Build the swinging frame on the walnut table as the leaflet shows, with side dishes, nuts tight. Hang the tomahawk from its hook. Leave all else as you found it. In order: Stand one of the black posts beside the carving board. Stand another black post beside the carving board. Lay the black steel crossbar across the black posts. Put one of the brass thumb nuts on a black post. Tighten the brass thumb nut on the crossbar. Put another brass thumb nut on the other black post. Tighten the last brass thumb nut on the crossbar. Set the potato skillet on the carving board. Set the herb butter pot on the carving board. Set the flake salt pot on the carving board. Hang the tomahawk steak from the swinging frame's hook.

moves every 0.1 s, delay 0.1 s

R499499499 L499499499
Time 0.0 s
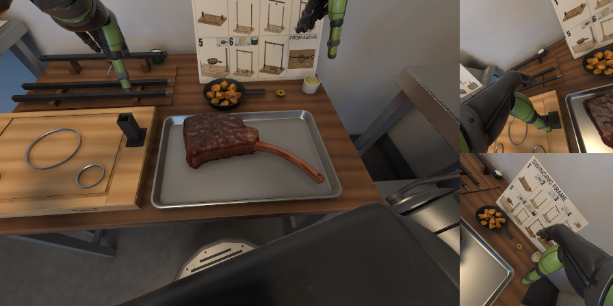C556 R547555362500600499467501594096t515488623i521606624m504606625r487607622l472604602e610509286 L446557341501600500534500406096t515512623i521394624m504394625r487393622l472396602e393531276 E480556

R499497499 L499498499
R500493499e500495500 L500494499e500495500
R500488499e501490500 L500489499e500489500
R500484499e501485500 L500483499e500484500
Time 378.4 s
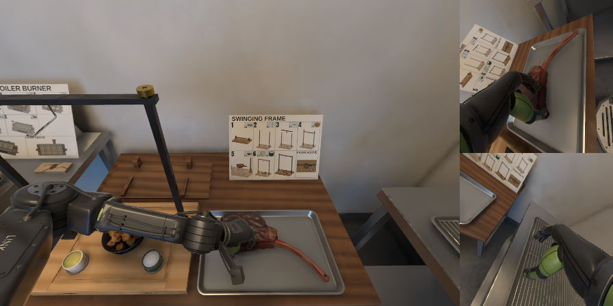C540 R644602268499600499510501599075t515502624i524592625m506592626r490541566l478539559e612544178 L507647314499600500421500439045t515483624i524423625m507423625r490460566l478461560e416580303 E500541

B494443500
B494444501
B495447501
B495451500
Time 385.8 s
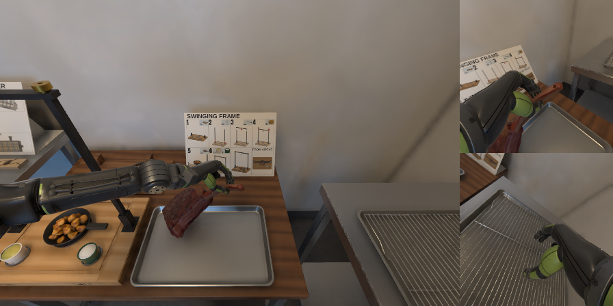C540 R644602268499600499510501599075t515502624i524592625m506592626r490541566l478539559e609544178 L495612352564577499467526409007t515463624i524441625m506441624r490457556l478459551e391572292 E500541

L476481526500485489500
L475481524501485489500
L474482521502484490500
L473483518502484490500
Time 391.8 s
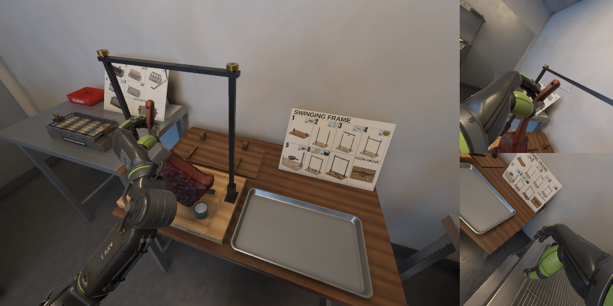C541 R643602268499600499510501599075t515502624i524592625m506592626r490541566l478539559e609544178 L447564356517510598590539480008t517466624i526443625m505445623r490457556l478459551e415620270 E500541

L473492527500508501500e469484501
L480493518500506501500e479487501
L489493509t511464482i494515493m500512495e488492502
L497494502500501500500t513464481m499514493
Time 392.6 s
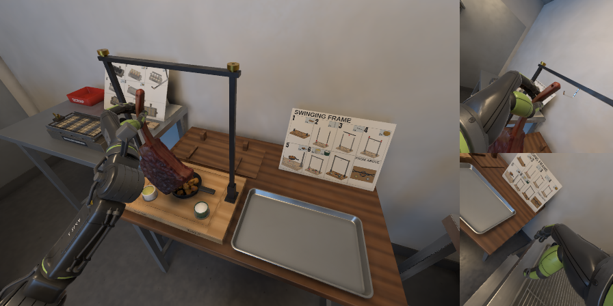C541 R644602268499600499510501599075t515502624i524592625m506592626r490541566l478539559e609544178 L439562366526511596587540472008t516466624i521442625m505445623r490457556l478459551e406615271 E500541

R494498501500500501500t500493500i500507500m500507500
R477499511499499504500 Lt507463481i499518492m500506498
R459500521498499506500t500495500
R452501526498499508500 Lm500509496
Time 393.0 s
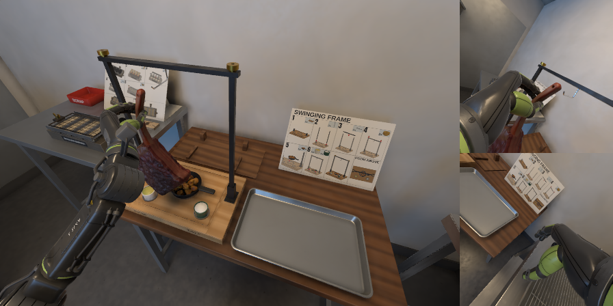C540 R635602273494600498510503600088t515495624i524598625m506598626r490541566l478539559e611542181 L439562366526511596587540472008t513465624i522443625m506442625r490457556l478459551e406615271 E500541

R452501526498499509500 Lm500512493
R453501526498499509500
R453501526498500508500
R453501526498500509500
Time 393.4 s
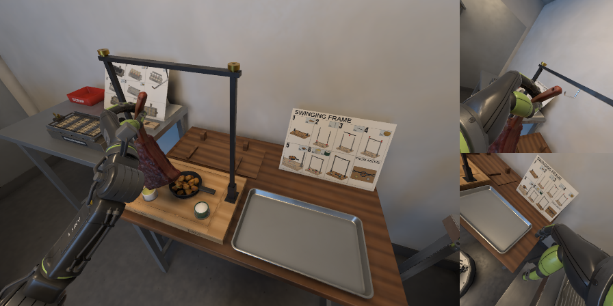C541 R614603285482598494508508599088t515495624i524598625m506599626r490541566l478539559e617538189 L439562366526511596587540472008t513465624i523443625m506442624r490457556l478459551e406615271 E500541

R453501526498500509500e520503531
R453500527499501509500 Lt510464481m499510496
R453500527499501509500
R453501527499501509500
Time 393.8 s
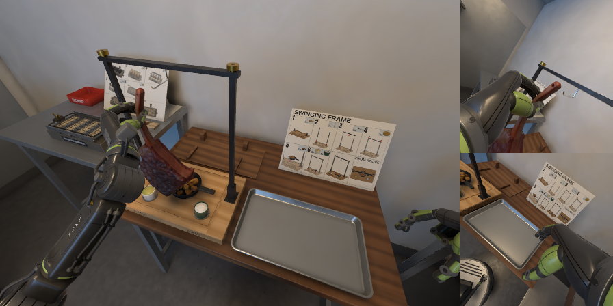C541 R594604297469595491507512599088t515495624i524598625m506599626r490541566l478539559e626540204 L439562366526511596587540472008t515465624i523443625m506443624r490457556l478459551e406615271 E500541

R453501527499502509500
R453501526500503509500
R453501525500503509500
R453501525500503509500
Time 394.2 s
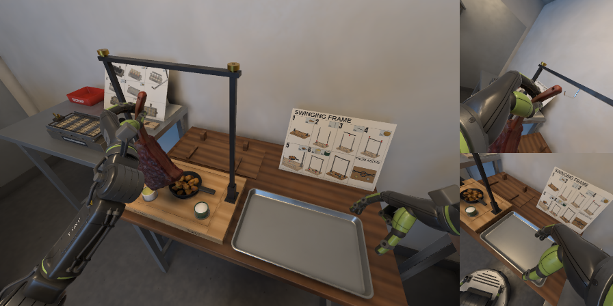C541 R573605309457590491509514599088t515495624i524598625m506599626r490541566l478539559e632548224 L439562365526511596587540472008t513465624i523443625m506442625r490457556l478459551e406615270 E500541

R453501524500504509500
R452501523501504509500
R451501522501504509500
R450501520501505508500
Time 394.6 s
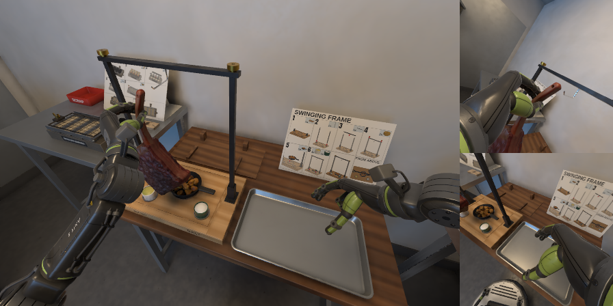C541 R552606320445583494512515598088t515495624i524598625m506599626r490541566l478539559e632560246 L439562365526511596587540472008t515465624i523443625m506443625r490457556l478459551e406615270 E500541

R449501519502505507500e485526552
R449501517502505507500
R449500516502505507500
R449500515502505507500
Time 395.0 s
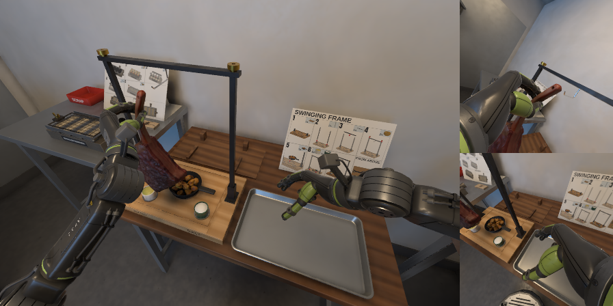C541 R530607328437577499517515597088t515495624i524598625m506599626r490541566l478539559e624571267 L439562365526511596587540472008t514465624i523443625m506442625r490457556l478459551e406614270 E500541

R448500514502505507500
R448501513502505506500e460525543
R448501512502505505500e456524539
R448500513502505505500e453522535
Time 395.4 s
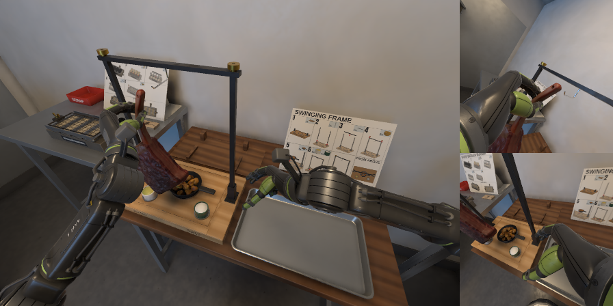C541 R507607335430572506523514596088t515495624i524598625m506599626r490541566l478539559e608582285 L439562365526511596587540472008t514465624i523443625m506443625r490457556l478459551e406614270 E500541

R447500513502504505500e451519531
R449500515502504504500e450516527
R451499519503504504500e451512523
R457501527502503504500
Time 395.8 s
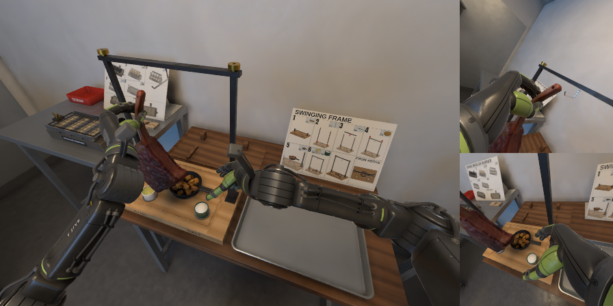C541 R485608343427567512528513595088t515495624i524598625m506599626r490541566l478539559e587589297 L439562365526511596587540472008t514465624i523443625m506442625r490457556l478459551e406614270 E500541

R462503534502502503500
R465512533
R465522527e461506507
R465528518e462508503
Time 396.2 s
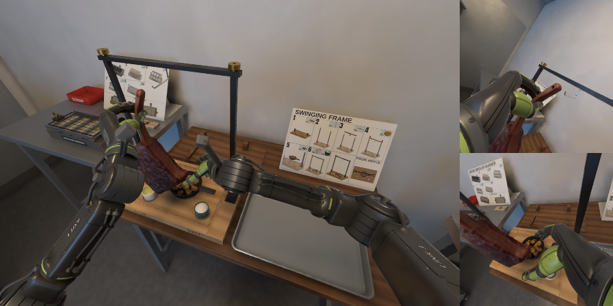C541 R468613357425565514529512595088t515495624i524598625m506599626r490541566l478539559e569591302 L439562365526511596587540472008t514465624i523443625m506442625r490457556l478459551e406614270 E500541

R467529510e464510499
R473525504e470510497
R480519502e476507497
R486514502
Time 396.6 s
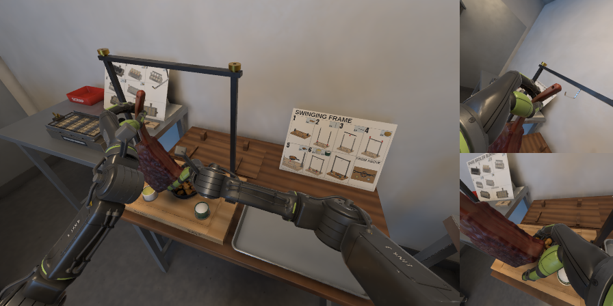C541 R456624360425565514529512595088t515495624i524598625m506599626r490541566l478539559e556595302 L440562365526511596587540472008t514465624i523443625m506442625r490457556l478459551e407615270 E500541

R490509501
R496504500
R500501499
hold
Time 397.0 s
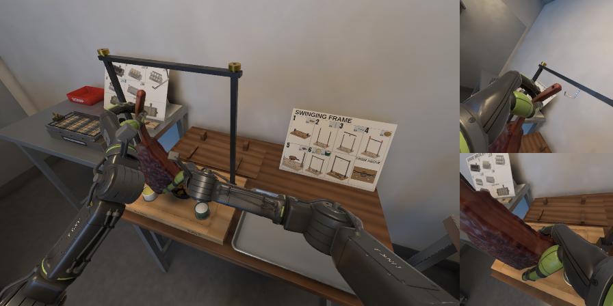C541 R453627361425565515529512595088t515495624i524598625m506599626r490541566l478539559e553596301 L440562365526511596587540472008t514465624i523443625m506442625r490457556l478459551e407615270 E500541

hold
hold
hold
R502498498
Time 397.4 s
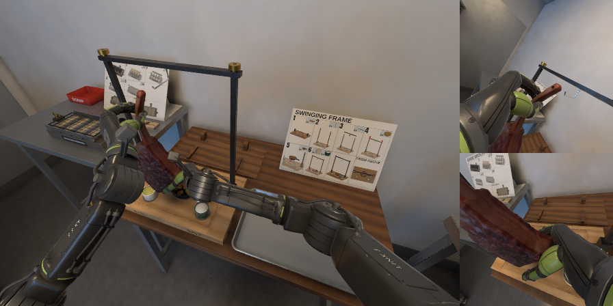C541 R453628361425565515529512595088t515495624i524598625m506599626r490541566l478539559e553596301 L440562365526511596587540472008t514465624i523443625m506442625r490457556l478459551e407615270 E500541

R503497497
hold
hold
hold
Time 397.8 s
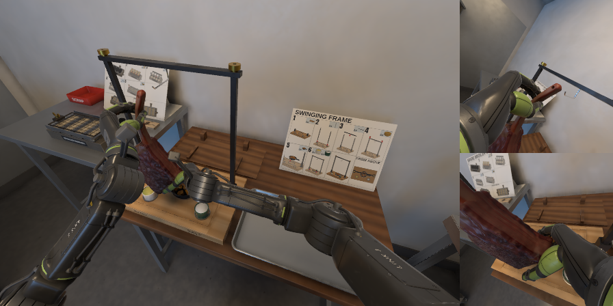C541 R453627360425565515529512595088t515495624i524598625m506599626r490541566l478539559e553596301 L440562365526511596587540472008t514465624i523443625m506442625r490457556l478459551e407615270 E500541

Rt500509500i500490500m500491500
Rt500512500i500488500m500489500
Rt500511500i500489500m500489500
Rt500510500i500489500m500488500
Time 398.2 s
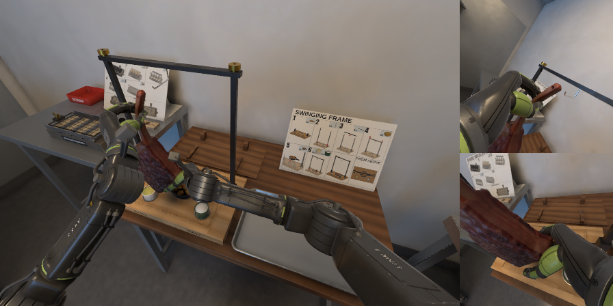C541 R453627360425565515529512595065t515507625i524586625m506587626r490541566l478539559e553596301 L440562365526511596587540472008t514465624i523443625m506442625r490457556l478459551e407615270 E500541

Rt500510500i500488500m500488500 Lt511464481i498517493
Rt500510500i500488500m500488500
Rt500509500i500495500m500494500
Rt500500499i500499500m500499500
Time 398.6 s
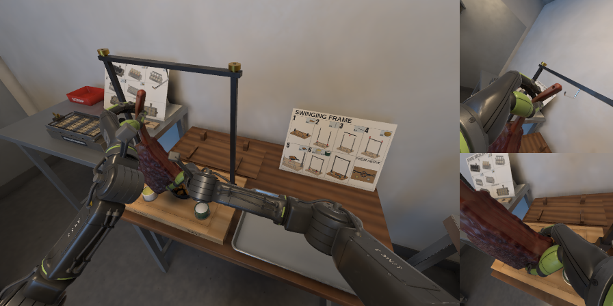C541 R453627361425565515529512595049t515513625i524577626m506577626r490541566l478539559e553596301 L440562365526511596587540472008t515465624i525443625m506442625r490457556l478459551e407615270 E500541

Rt500508499i499496499m500496498r500500499l501500499
Rt501515497i499491498m500492497r500500497l501500497
Rt501520497i499490498m500491497
Rr500500497l501500497
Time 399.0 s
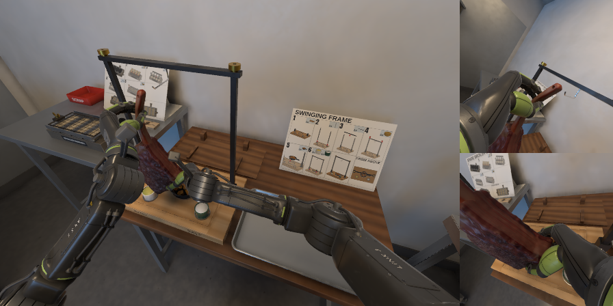C541 R453627361425565515529512595047t515514624i524576625m506576625r490541563l479539557e553596301 L440562365526511596587540472008t515465624i525443625m506442625r490457556l478459551e407615270 E500541

Rt501521497i499488499m500489498r500500497l501500498
Rl500500498
Ri499488498r500500497l500500498
R502498496499500501500 L501496498499500500500
R502497491496499501500t502521496m499490497r500501497l500501498 L502495498497499500500
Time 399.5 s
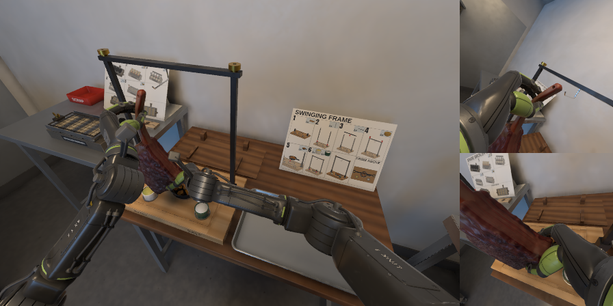C541 R453627360425565515529512595046t515514624i524575626m507575626r491540560l479539554e553596301 L440562365526511596587540472008t515465624i525443625m506442625r490457556l478459551e407614270 E500541

R502496486494498501500 L503494499494498501500
R502495484493498501500 L504493499493498501500
R502495484493498500500i499489498r499501498l500501499 L504493499493499501500
R502494484493498500500 L503494499494499501500
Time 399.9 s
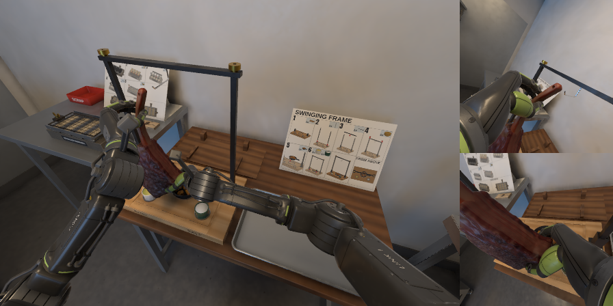C541 R453626355424565507527521594046t515514624i524575625m506575625r491541558l479540552e555596301 L440562365524520595588538470008t515465624i525443625m506442625r490457556l478459551e408612275 E500541

R502494485493498501500e504495503 L503494499494498501500
R502493485493498501500 L503493499493498501500
R502492485493498501500 L504493499493498501500
R503492485492498501500 L503493499493498501500t511463481i495517492
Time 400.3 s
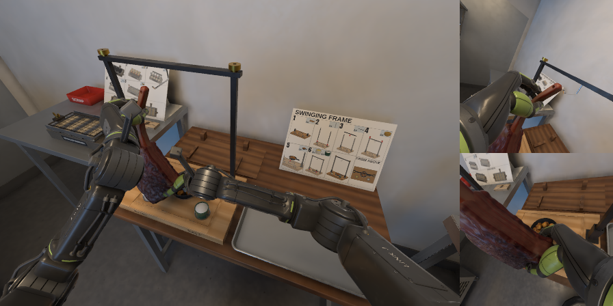C541 R454624349424565499525531592046t516514624i524576626m506575625r490542556l478541551e557595302 L441561365521530593588535469008t515465624i525443625m506442625r490457556l478459551e411610280 E500541

R503492484492498501500 L504493499493498501500
R502491485493497501500 L503493499493498501500
R502492487494497501500 L503494499494499500500
R502495492
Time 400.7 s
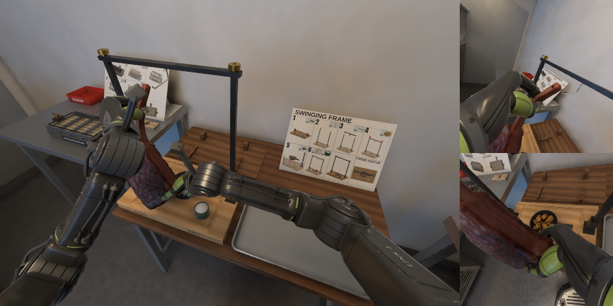C541 R454621343423563489521541589046t515514624i524576626m506575625r490542556l478541551e558594302 L441560365518540590589533467008t514465624i521442625m506442625r490457556l478459551e414606286 E500541

R501497496499500500500
hold
hold
R501499499t500521496r500501499l500501499 L502497499
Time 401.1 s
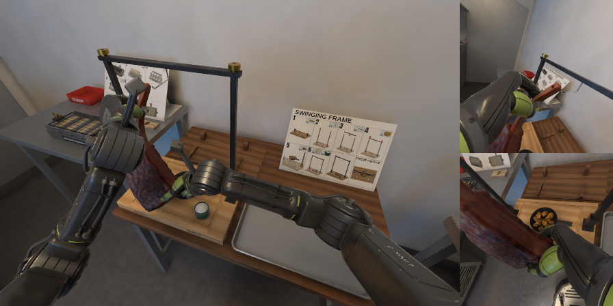C541 R454621342423563488522542588046t515514624i524576626m506576625r490542556l478541551e558594302 L442560365519541589589532467008t514465624i521442625m506442625r490457556l478459551e414606286 E500541

R501499501500499501500 L503497500501499501500e499498502
R501499503501498502500 L503497501501498501500e500498503
R501499504 L503496502501498501500e501498503
R502500504500498501500 L503497502501499501500
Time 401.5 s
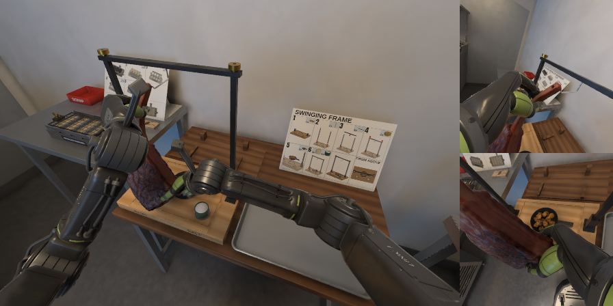C541 R454621343423562488520542589046t515515624i524576626m506576625r490543556l478542551e559594302 L442560366517541590589533468008t514465624i521442625m506442625r490457556l478459551e414605287 E500541

R502499503 L503497502
R503500502 L503498502
R503499502 L503497502
R503499502 L503497502
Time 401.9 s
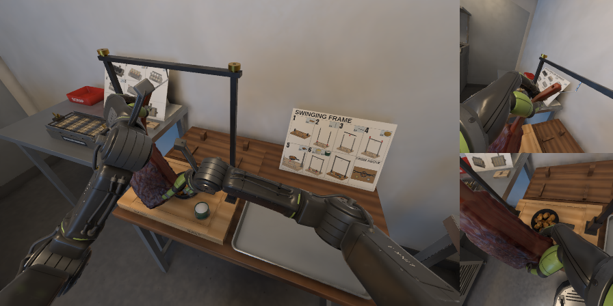C541 R455622345423562487519542589046t515515624i524576625m506576625r490543556l478542551e559594302 L443560368516541590589534469008t514465624i521442625m506442625r490457556l478459551e415605287 E500541

R502499502 L503497502
R502500502 L502498502
R502500502 L502498502
R503500501 L503498502
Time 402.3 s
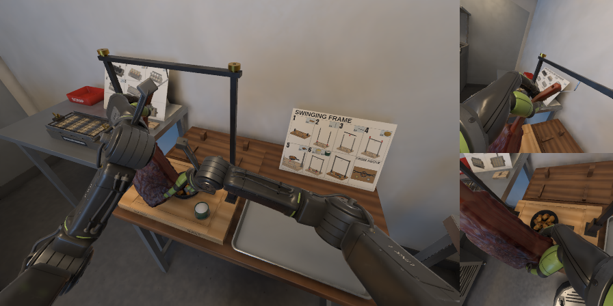C541 R455622347423562487519542589046t515515624i524576625m506576625r490543556l478542551e559594302 L443561370516541590589534469008t514465624i521442625m506442625r490457556l478459551e415605287 E500541

R503500501 L503498502
R503500502 L503498502
hold
hold
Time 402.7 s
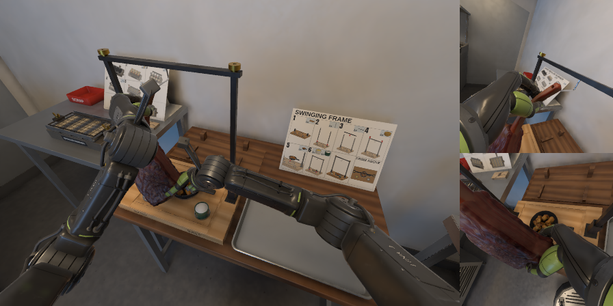C541 R456623349423562487519542589046t515515624i524576625m506576625r490543556l478542551e559594302 L444561371516541590589534469008t514465624i521442625m506442625r490457556l478459551e416606288 E500541

hold
R502499501501500500500 L503497500501499500500
R503500506502500500500 L504497503502499500500
R505501510503499500500e501496503 L504498504503500499500
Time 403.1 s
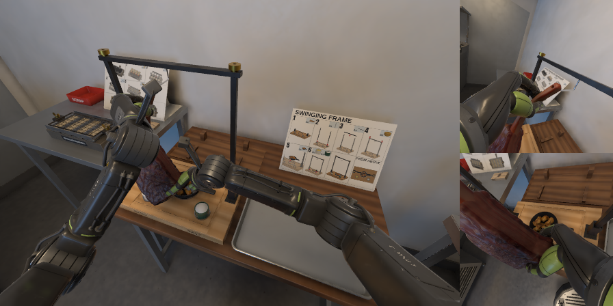C541 R457623351423562488519540590046t515515624i524576625m506576625r490543556l478542551e559594303 L444561372515539591589535470008t514465624i521442625m506442625r490457556l478459551e417606288 E500541

R506501512503499499500 L504498505504500499500t511464481
R507502513504500499500 L504499504504500498500
R507501514505500499500 L504498504505500498500
R507501514505500499500 L503499503505500498500
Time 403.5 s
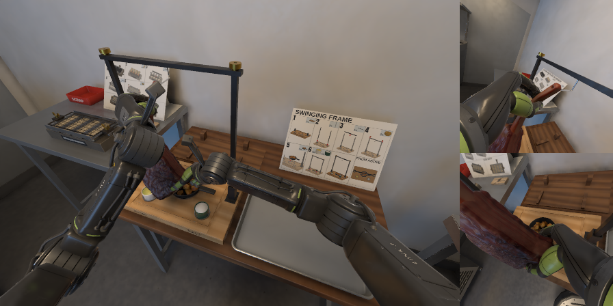C541 R459624356424564491519535592046t515515624i524576625m506576625r490543556l478542551e560592303 L445562375516534593590534472008t514465624i521442625m506442625r490457556l478459551e418607287 E500541

R507501514505500498500 L504498503505500498500
R506501514505500498500 L504498503506500498500
R506500514505500499500 L503498503506500498500
R507500514505500499500 L503498503505500498500e499501498
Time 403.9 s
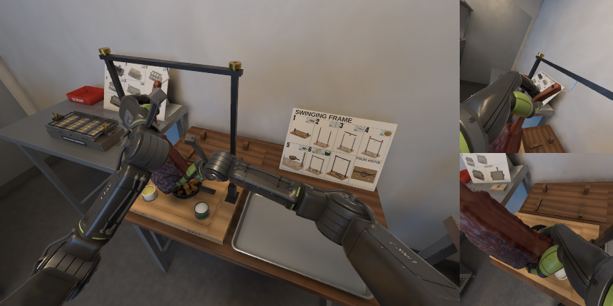C541 R461626363426567496520528594046t515515624i524576625m506576625r490543556l478542551e559591303 L446562377517526595591534474008t514465624i521442625m506442625r490457556l478459551e419609286 E500541

R507499514506500498500 L503498503505500498500
R507499514506500498500 L503498503505500498500
R506499513505500499500 L503498502505500498500
R507499513505500499500 L503498502505500498500
